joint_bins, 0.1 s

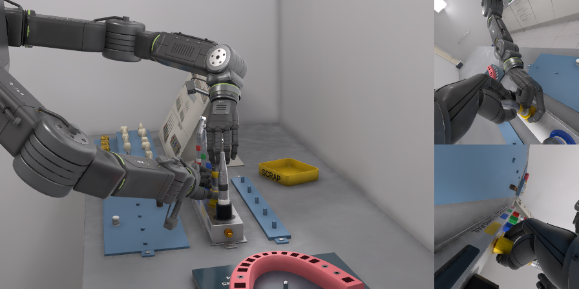R joints 49 47 -84 98 -8 1 -10, 543 -69 56, 87 27 -41, -29 96 0, 23, tips 12 22 104, 19 59 105, 5 56 105, -8 35 48, -18 34 43. L joints 81 8 -91 59 117 -64 -66, 541 -70 134, 0 1 -100, 30 96 1, 18, tips 12 -24 104, 17 -53 106, 3 -56 105, -11 -56 102, -23 -56 92. Torso joints 809. Base. Camera 329 -1433 514, 15 96 -25, 99 -16 -3

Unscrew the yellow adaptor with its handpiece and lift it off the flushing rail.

130 128 126 126 128 132 128 26 129 126 129 128 128 128 128 128 128 127 129 128 128 129 128 131 120 122 113 137 118 110 35 128 128 128 128 129 127 128 129 128 128 129 128 128 129 128 128 128 128 128
